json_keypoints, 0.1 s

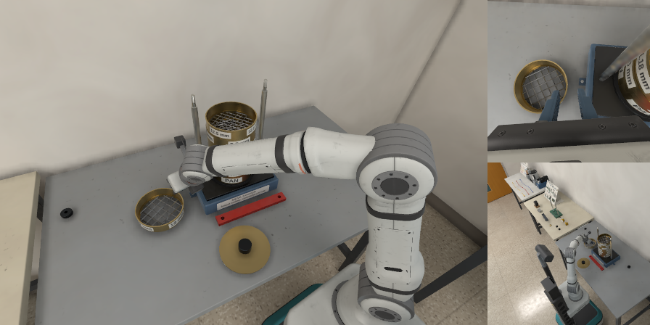R 573 293 902, 55 4 -84, 8 -100 0, 30. Base. Camera 68 422 1489, 59 -40 -70, -53 -85 3
{"arm": {"points": [507.4, 287.9, 1001.9, 570.8, 318.2, 901.5, 575.0, 268.2, 901.6]}, "base": [0.0, 0.0, 0.000]}

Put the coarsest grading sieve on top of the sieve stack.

{"arm": {"points": [522.2, 294.8, 958.2, 584.9, 329.0, 858.5, 591.4, 279.2, 858.1]}}
